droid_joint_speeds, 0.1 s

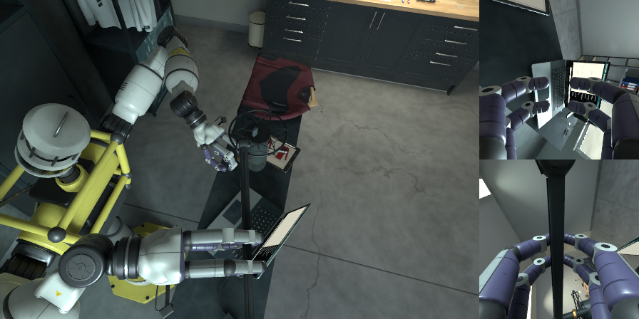R joints 142 42 -98 99 75 -52 -115, 811 -193 601, 93 32 -17, -22 12 -97, 13, tips 30 -20 235, 29 18 235, -29 18 235, -29 -19 235. L joints 147 62 -117 133 -93 56 53, 641 267 190, 70 -31 -64, 58 -26 77, 40, tips 29 33 211, 29 -33 210, -29 -32 210, -29 33 210. Torso joints 589. Camera 823 -372 1247, -13 54 -83, 97 25 1

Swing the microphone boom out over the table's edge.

[-0.12, 0.29, 0.20, 0.08, 0.55, 0.23, -0.69, 0.95, 0.000, 0.000, 0.000, 0.000, 0.000, 0.000, 0.000, 0.000, 0.000, 0.000, 0.000, 0.000, 0.01, 0.01, 0.00, 0.01, 0.00, 0.00, 0.00, 0.80, 0.000, 0.000, 0.000, 0.000, 0.000, 0.000, 0.000, 0.000, 0.000, 0.000, 0.000, 0.000, 0.000]
